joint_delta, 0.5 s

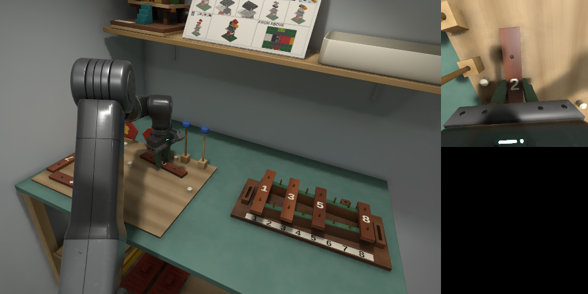R joints -28 45 65 0 69 126, 614 227 25, 0 0 -100, -99 15 0, 33. Torso joints 264. Base. Camera -81 -255 606, 80 30 -51, 40 -91 9

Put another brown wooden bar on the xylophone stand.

R489427560499514422467 B500500500
